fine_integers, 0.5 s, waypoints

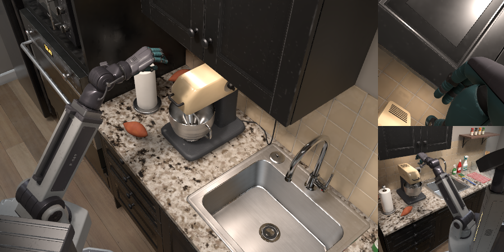R 488 -346 1415, 54 -54 -65, 45 -47 76, 28, tips 15 26 122, 21 69 123, 4 69 123, -12 70 120, -28 72 108. Camera -648 -612 2321, 68 9 -73, 14 -99 0
48772,-34609,141501,21387,8713,4149,2771,1516,2599,12217,2119,6873,12290,406,6869,12275,-1242,6996,11981,-2768,7165,10763

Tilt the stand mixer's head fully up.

48791,-34604,129036,21393,8714,4142,2741,1543,2620,12178,2117,6893,12293,408,6889,12281,-1245,6990,11984,-2765,7177,10742
